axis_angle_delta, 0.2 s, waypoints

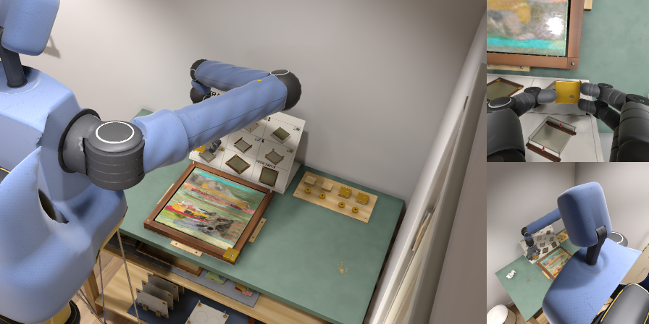R 756 -88 86, 0 0 -100, 0 100 0, 35, tips 0 -29 159, 15 28 160, -15 28 160. Base. Camera -646 -861 1571, 66 28 -70, 43 -90 5

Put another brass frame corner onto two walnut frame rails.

position: -4.0 0.3 -2.0; rotation: -0.05 0.36 -0.93 0.8; gripper: 2.0; thumb: 0.0 0.2 -0.1; index: 0.0 -0.3 -0.1; middle: 0.0 -0.3 -0.1
